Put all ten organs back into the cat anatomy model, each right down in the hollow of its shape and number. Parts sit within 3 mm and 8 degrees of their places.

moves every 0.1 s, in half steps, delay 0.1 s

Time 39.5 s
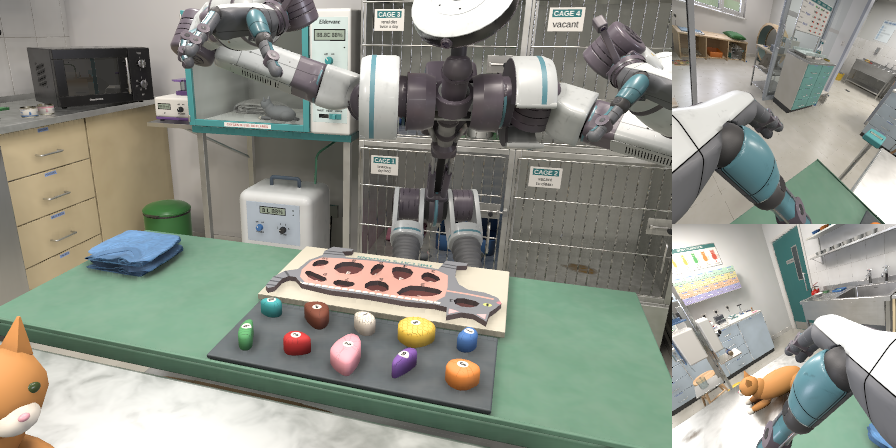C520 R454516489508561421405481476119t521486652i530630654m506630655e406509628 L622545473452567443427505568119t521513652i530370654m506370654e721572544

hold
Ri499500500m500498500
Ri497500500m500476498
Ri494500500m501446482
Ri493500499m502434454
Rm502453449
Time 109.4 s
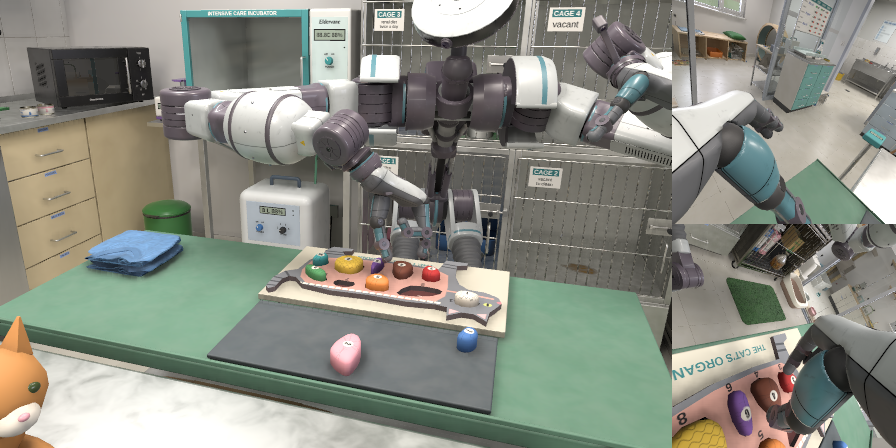C520 R531605497508595470597500526031t522522653i522594654m509554591e411549568 L622545473452567443427505568119t521513652i530370654m506370654e721572544

R504494485t500495500i500506500e505490489
R509488469t500494500
R518488440
R525492415
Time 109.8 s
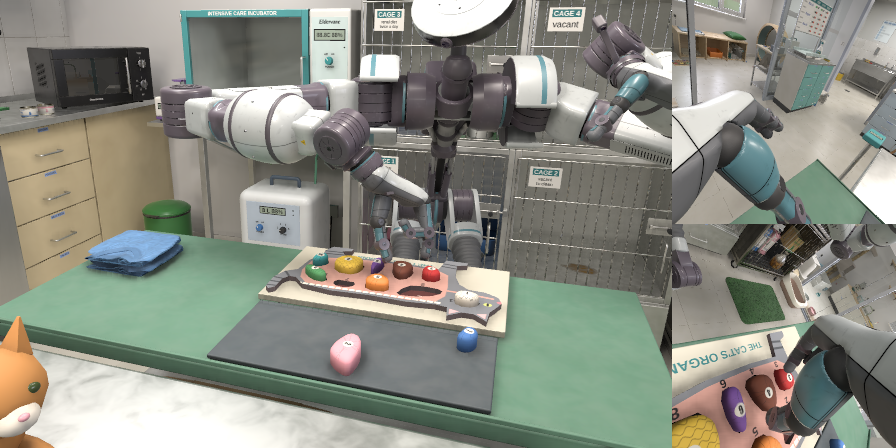C520 R531604495508595470597500526036t522519653i522597654m509555593e412547566 L622545473452567443427505568119t521513652i530370654m506370654e721572544

R530496392500498500500e552498415
R535500378497498500500e558498413
R537498374497498500500e565502413
R537498374e572504413
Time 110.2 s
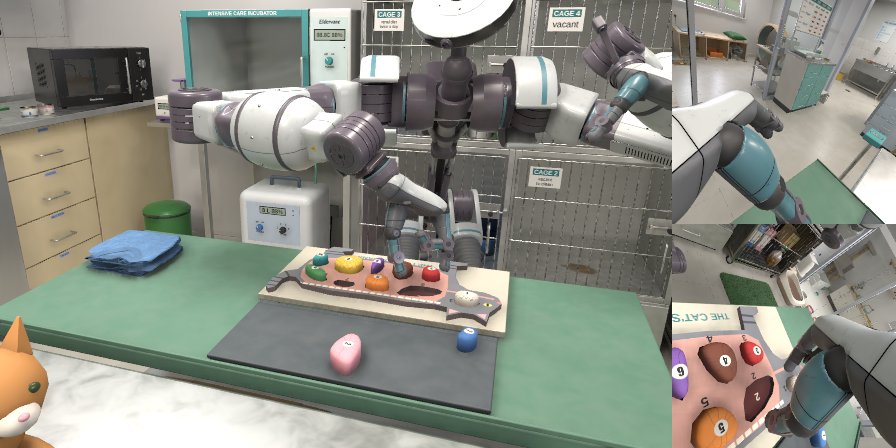C520 R537603472509595470596499527040t521516653i522599654m509555593e422548549 L622545473452567443427505568119t521513652i530370654m506370654e721572544

R534500381497498500500e571506421
R530502392e568506431
R524504411496500501500
R519508431
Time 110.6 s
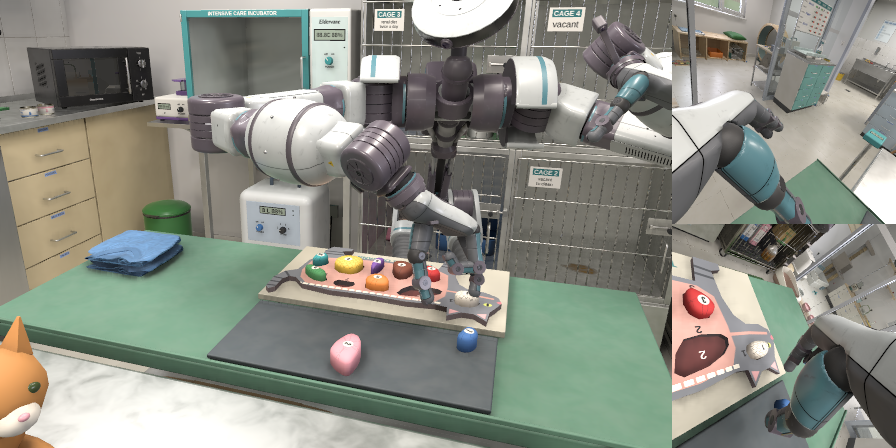C520 R544603450510595470596499529040t521516653i522599654m509555593e438549532 L622545473452567443427505568119t521513652i530370654m506370654e721572544

R513512453
R507514472497500500500
hold
hold
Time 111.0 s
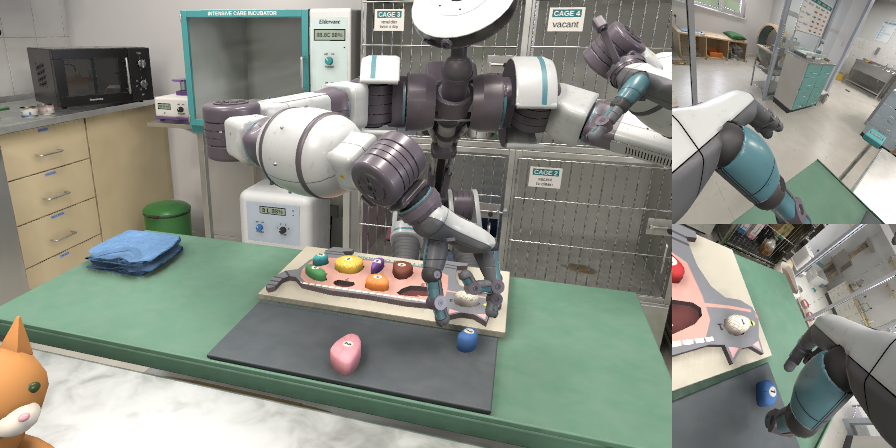C520 R548605437510595469596499529040t521516653i522599654m509555593e445551526 L622545473452567443427505568119t521513652i530370654m506370654e721573544

R500500500
hold
R500502500t500503500i500498500
R500508500t500507500i500495500
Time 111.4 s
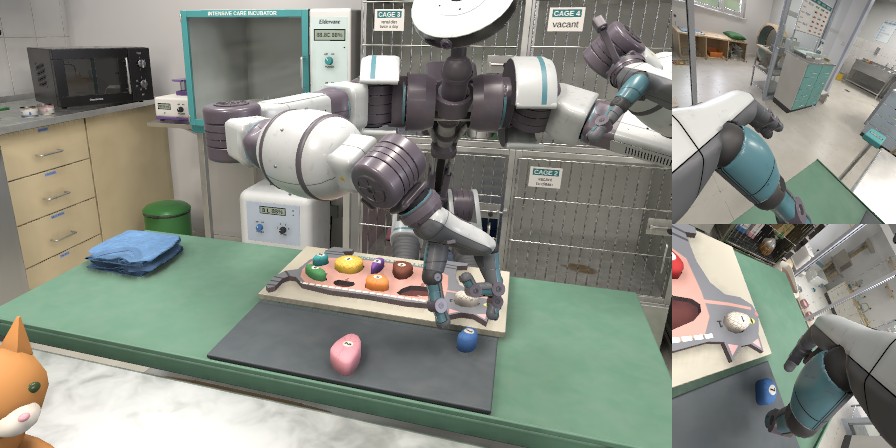C520 R548606436510594469596499529040t521516653i522599654m509555593e445552526 L622545473452567443427505568119t521513652i530370654m506370654e721573544

R500516500
R500522500i500496500e502504499
R500524500t500503500i500496500
R500522500t500503500i500496500
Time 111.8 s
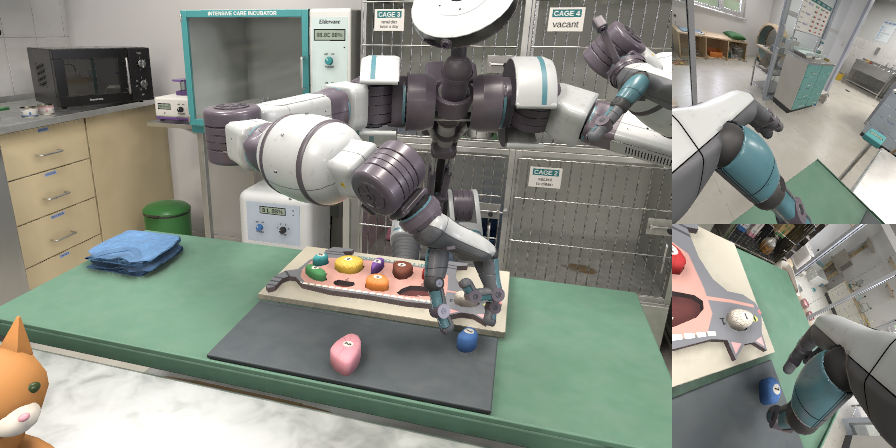C520 R548609436510594469596499529032t521523653i522595654m509555593e445553526 L622545473452567443427505568119t521513652i530370654m506370654e721572544

R501520502t500503500i500496500
R500512500t500504500i500496500
R500508500t500504500i500496500
Rt500504500i500496500
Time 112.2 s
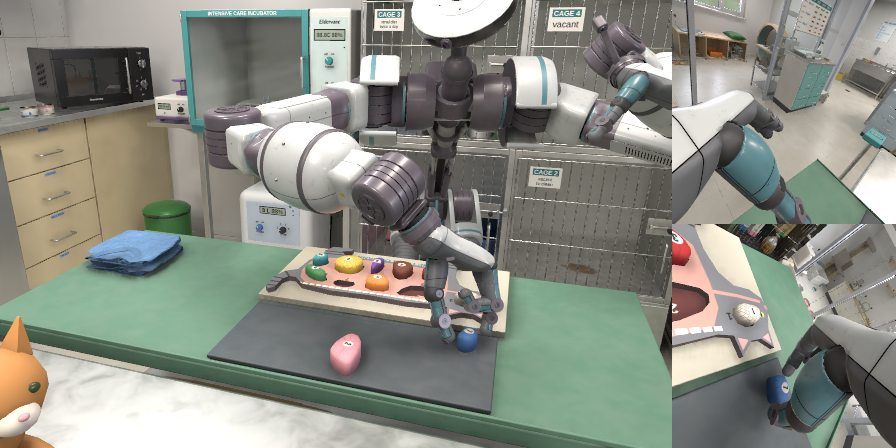C520 R548613436510594469596499529026t521526653i522590654m509555593e446554526 L622545473452567443427505568119t521513652i530370654m506370654e721572544

Rt500504500i500496500
Rt500504500i501496500
Rt500504500i501496500
Rt500504500i501496500
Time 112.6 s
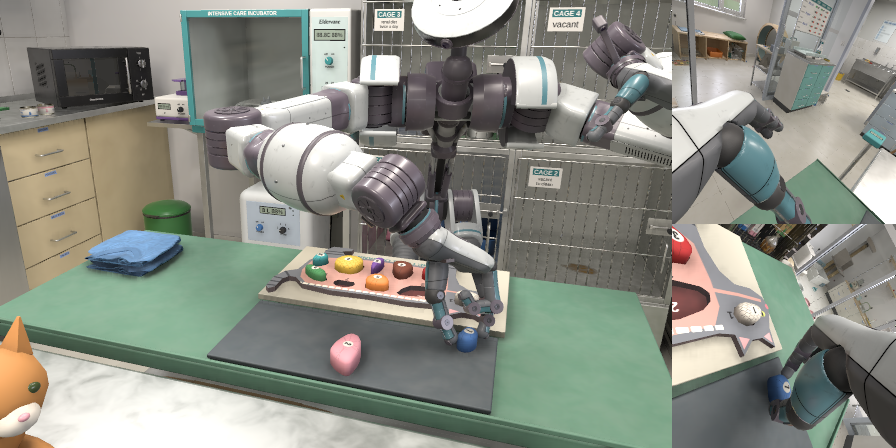C520 R548613436510594469596499529019t522531653i523585654m509555593e446555526 L622545473452567443427505568119t521513652i530370654m506370654e721572544

Rt500502500i500499500
Rt500505499i500496499m500500498
Rt501508498i501492498m500499496
R500498500t501508498
R500486500t501510498i501491498m500500496
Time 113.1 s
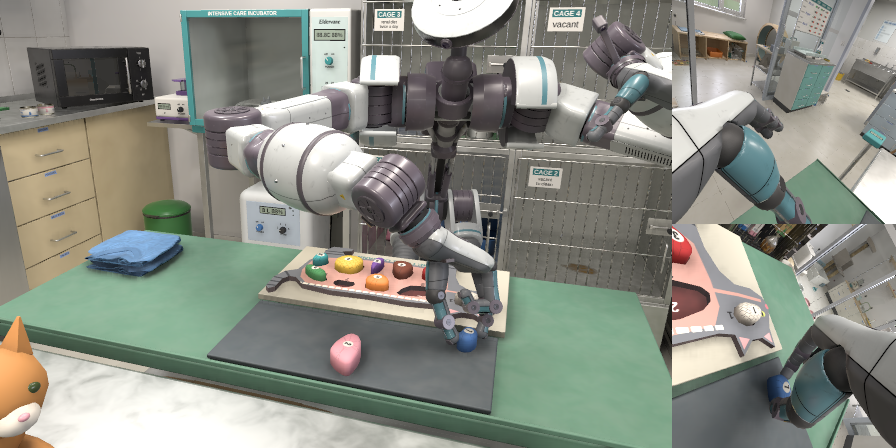C520 R548613436510594469596500529016t522533653i523583654m509554590e446555526 L622545473452567443427505568119t521513652i530370654m506370654e721572544

R498468501500502500500m500500496
R488450514500512500500t501509498m500500496e477464516
R472440530498522501500m500500496
R450452554498538501500
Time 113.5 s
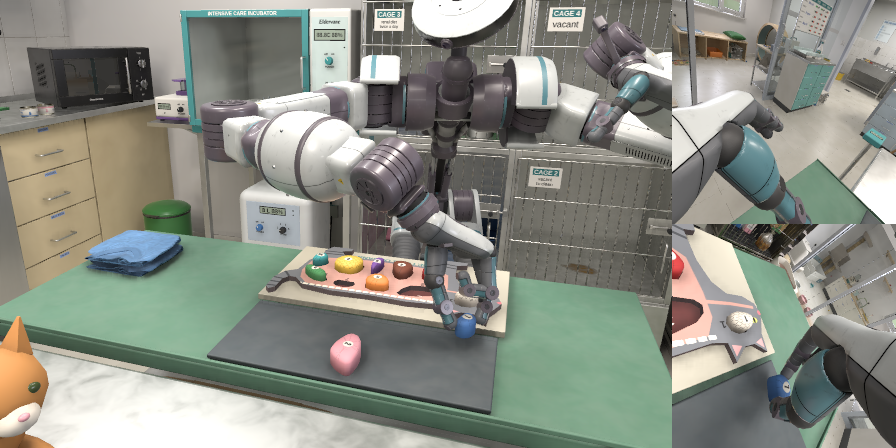C520 R546606438508594468597500523015t522533653i523583654m509554585e444551527 L622545473451567443427505568119t521513652i530370654m506370654e721572544

R436476572500550500500m500500496
R426492579502558499500e415460594
R427498580502558499500m500501497e421458599
R427500580502558499500
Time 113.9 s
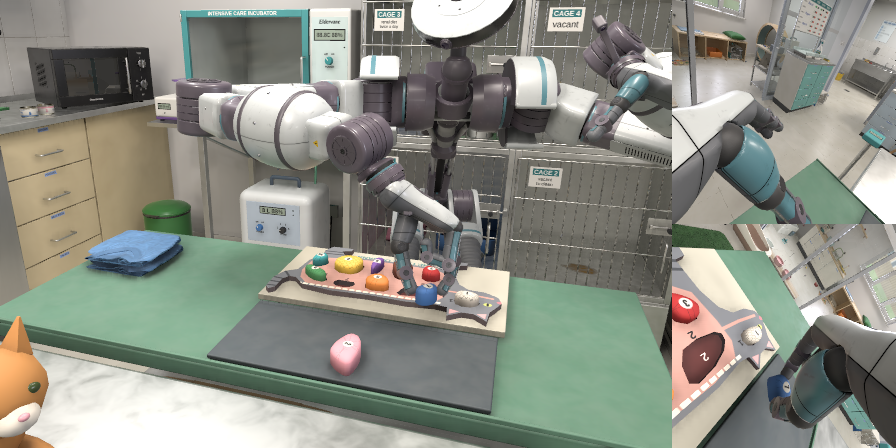C520 R532601452495594467599501487015t522533653i523583654m509554581e427542543 L622545473451567444427505568119t521513652i530370654m506370654e721573544

R427498580502560499500
R425504580502560499500
R427500576502558499500
R432502569503554500500
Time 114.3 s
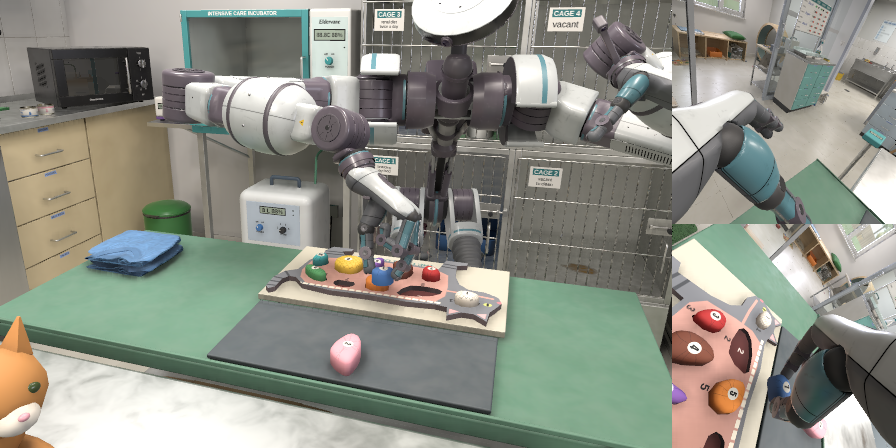C520 R516601470483594472585500447016t522533653i523583654m509555579e414538564 L622545473451567443427505568119t521513652i530370654m506370654e722572545

R440504561503548500500
R452514550503540500500e480506547
R464522536501530502500e485508533
R477524519501518502500e493508518
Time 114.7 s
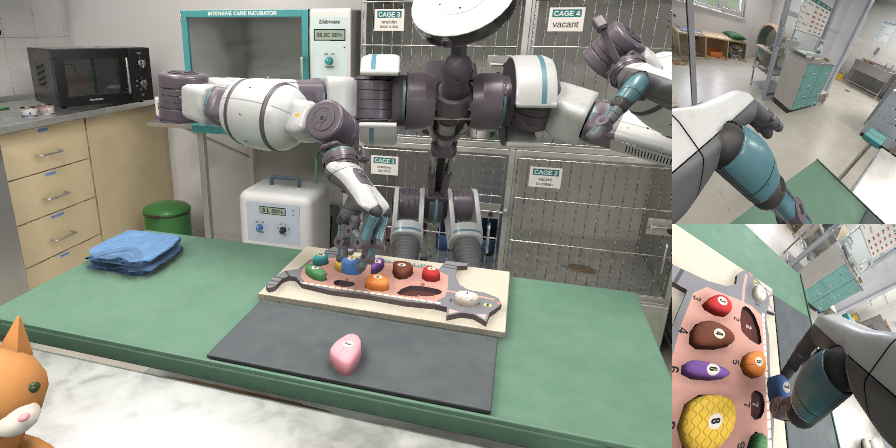C520 R504603482475595480563500422016t522533653i523583654m509555579e407540578 L622545474451567443427505568119t521513652i530370654m506370654e722572545

R490522507501508502500e498504504 Le500498500
R498514504
hold
hold
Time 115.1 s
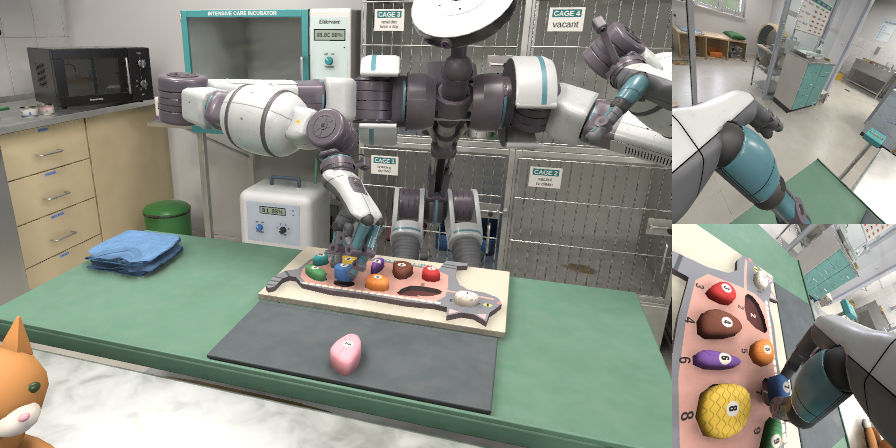C520 R502606484474595482558501419016t522533653i523583654m509555579e406542580 L622545473452567443427505568119t521513652i530370654m506370654e722572544

hold
R499506498500502500500
R499512498
R500514500498502501500
R500510500
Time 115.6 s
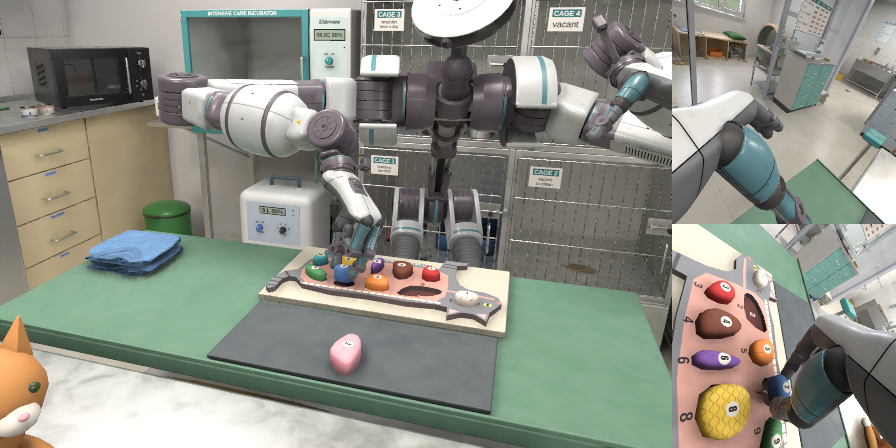C520 R502607484473595482558501418016t522533653i523583654m509555579e406542580 L622545473452567443427505568119t521513652i530370654m506370654e722572544

R500508500
R500508500
R500508500
R500508500
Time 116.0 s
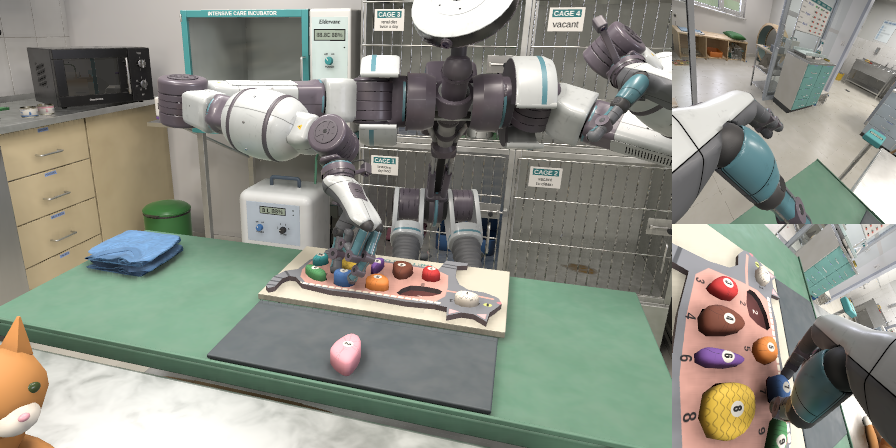C520 R502609484473594482557501418016t522533653i523583654m509555579e406543580 L622545473452567443427505568119t521513652i530370654m506370654e721572544

R500508500
R500508500
hold
hold
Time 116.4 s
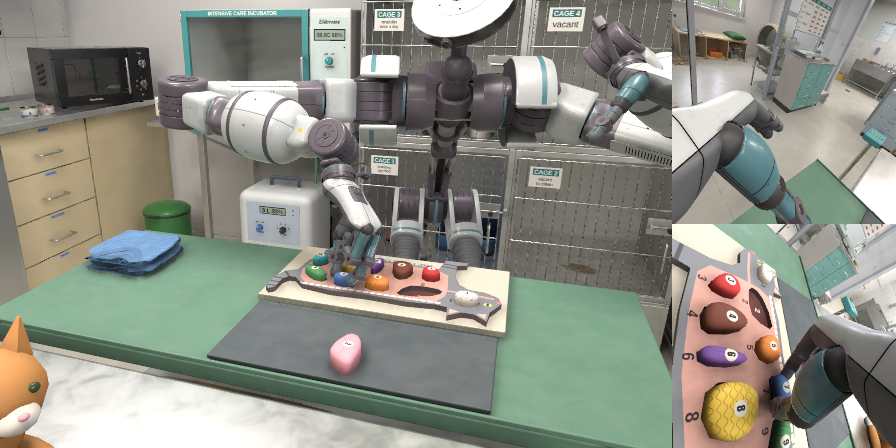C520 R502611484473594482557500418016t522533653i523583654m509555579e406544579 L622545473452567443427505568119t521513652i530370654m506370654e722572544

hold
Rt500505499i500496499
R500498500t500499500i500499500
Ri500501500
hold
Rt500499500i500501500
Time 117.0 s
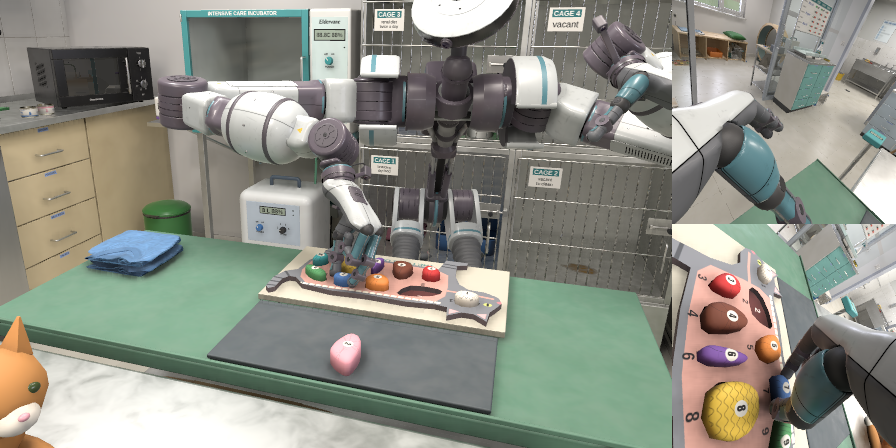C520 R502611484473594482557500418018t521531653i523584655m509555579e406544579 L622545473452567443427505568119t521513652i530370654m506370654e722572544

R500498500i500501500
R500488500t500495500i499505500m500500501
R500474497500498500500t500491500i499509500m500499506
R500464483500492500500t500489500i499511500m500498509
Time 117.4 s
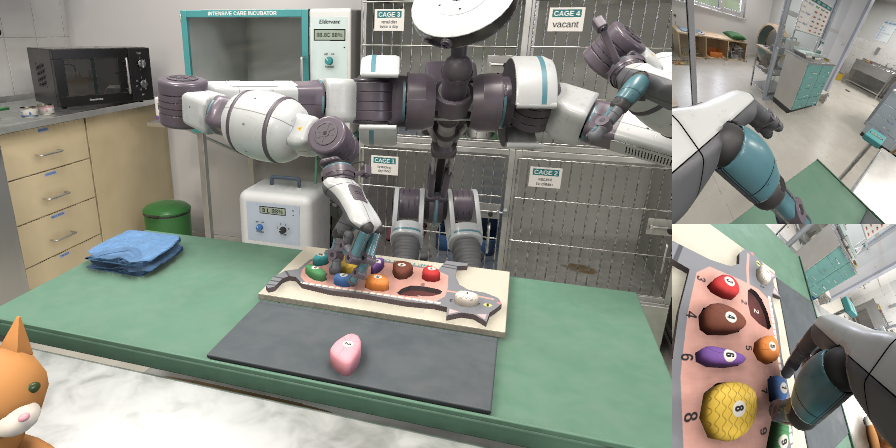C520 R502609484473594481557501418023t521528653i522588655m509555580e406544579 L622545473452567443427505568119t521513652i530370654m506370654e722572544

R499464461500486500500t500488500i499512500m500499509
R498476430500476500500t500490500i500509500m499500507e512482472
R499488404500466500500e517480458
R499496390500460500500
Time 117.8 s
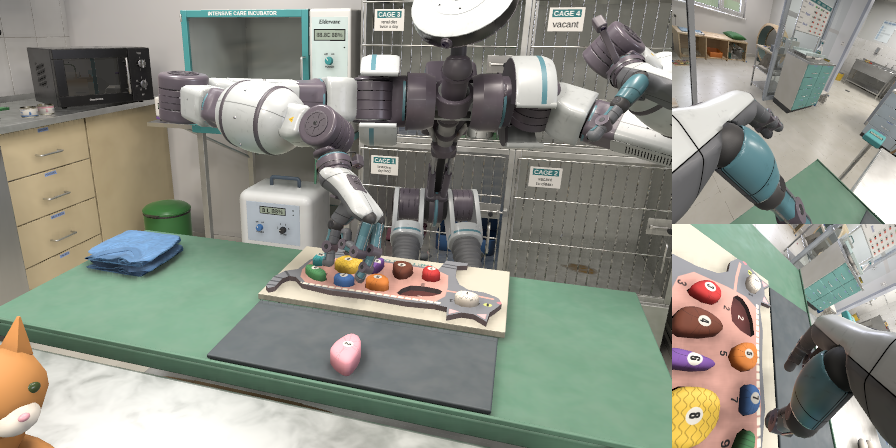C520 R502603473475594478568501427042t521515653i521601655m508554591e408541577 L622545474452567443427505568119t521513652i530370654m506370654e721572544

R498500385499456498500m500501501
R497500384497456500500
R496498386497458500500e540504426
R499500397497462500500e539512432
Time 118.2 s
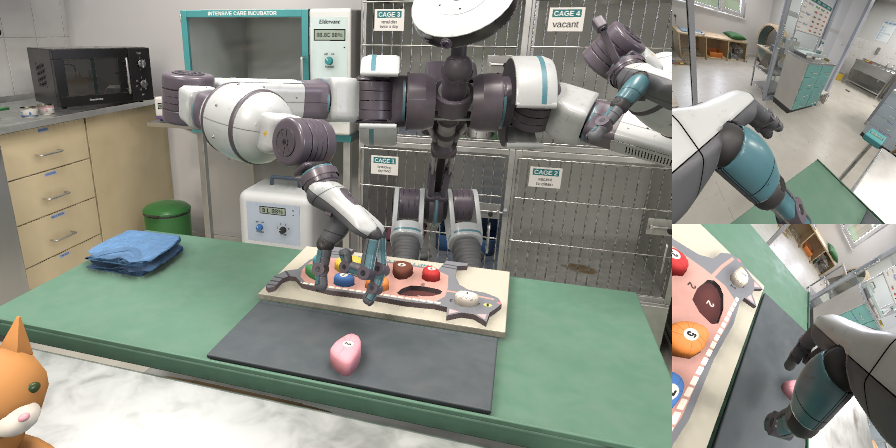C520 R502603449483594471587500451045t521513653i522602655m508555592e414540564 L622545473452567443427505568119t521513652i530370654m506370654e721572544

R498500410497466500500e540516436
R497508428497472500500e536518447
R498508442497478500500e531520455
R498514464498486501500
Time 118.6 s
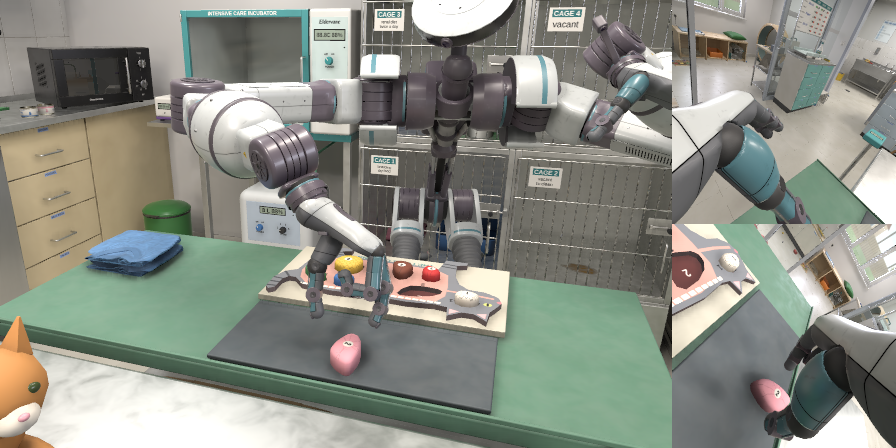C520 R501604431491594468596499473045t521513653i522602655m508555592e422542550 L622545473452567443427505568119t521513652i530370654m506370654e722572544

R499512478498492501500
R500508490
hold
hold
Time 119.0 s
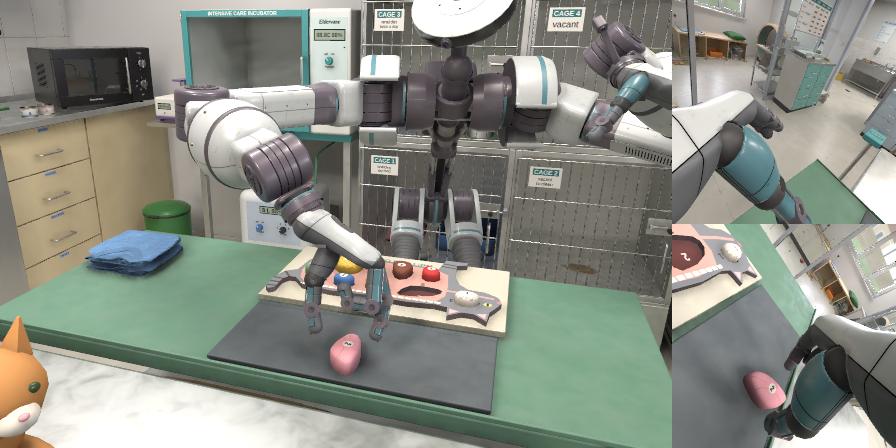C520 R502606426493594467598499478045t521513653i522602655m508555592e426546545 L622545473452567443427505568119t521513652i530370654m506370654e721572544

hold
R500508500t500502500i500498500
R500516500t500505500i500495500
R500524500t500505500
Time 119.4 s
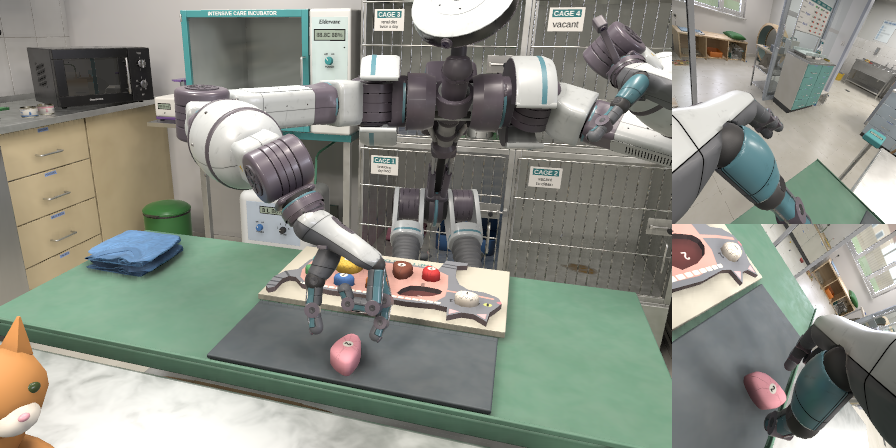C520 R502607427493594466597500478044t521514653i522601655m508555592e426546545 L622545473452567443427505568119t521513652i530370654m506370654e722572544

R500524500t500505500i500495500
R500524500t500504500i500495500
R500520500t500504500i500495500
R500514500t500504500i500495500
